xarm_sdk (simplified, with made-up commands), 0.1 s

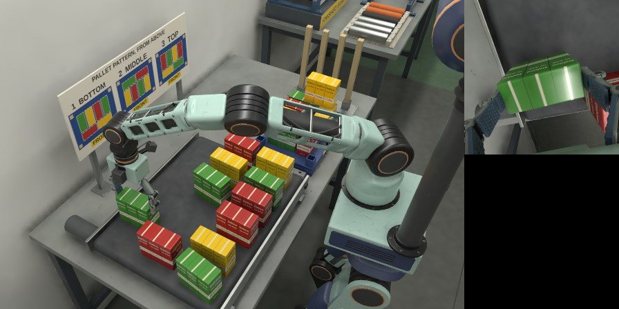R 645 203 92, 1 0 -100, -100 8 -1, 114. Base. Camera 56 843 1065, 29 -66 -69, -91 -41 0
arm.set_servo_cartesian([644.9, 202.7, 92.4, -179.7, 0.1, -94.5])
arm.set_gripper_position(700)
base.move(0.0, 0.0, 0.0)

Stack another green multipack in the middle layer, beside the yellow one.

arm.set_servo_cartesian([645.3, 201.8, 98.9, -179.6, 0.1, -94.5])
arm.set_gripper_position(614)
base.move(-0.1, -0.1, 0.0)
